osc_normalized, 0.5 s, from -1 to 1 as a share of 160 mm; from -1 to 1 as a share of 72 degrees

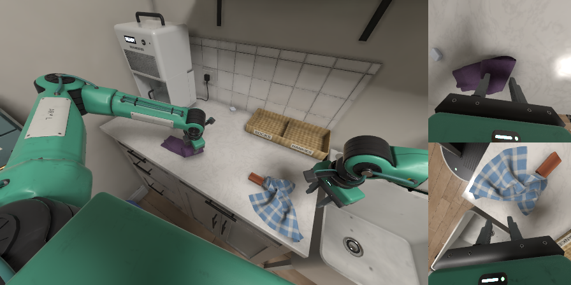R 428 -194 123, 1 1 -100, 79 61 1, 35. L 525 300 56, 19 25 -95, -55 -77 -31, 44. Base. Head 22 46. Camera 130 30 574, 64 26 -72, 37 -93 0

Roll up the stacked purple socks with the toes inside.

[0.000, 0.000, 0.000, 0.000, 0.000, 0.000, 0.36, 0.002, 0.011, -0.211, 0.002, -0.001, -0.098, 0.29, 0.000, 0.000, 0.000, 0.000, 0.000]
